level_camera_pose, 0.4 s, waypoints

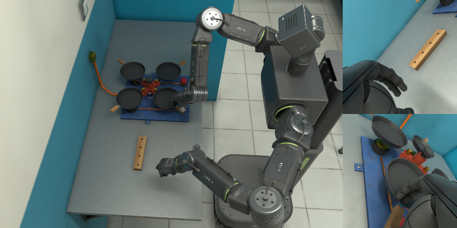R 35 1184 902, 2 100 -2, -68 3 73, 48, tips 12 10 104, 20 72 105, 5 71 105, -8 35 47, -18 35 43. L -12 1161 571, 0 100 1, 95 0 -31, 26, tips 12 -20 104, 20 -58 105, 6 -58 105, -8 -34 56, -18 -33 49. Base. Camera 1279, 0 81 59, 100 0 0
R509796475502600498432503573048t500500500i500500500m500500500r500500500l500500500 L497790393500600501595500469026t500500500i500500500m500500500r500500500l500500500 B500500500

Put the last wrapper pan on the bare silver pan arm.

R506796473502600498436503577033t503538488i499480497m499480494 L497790393500600500595500469026i499500500
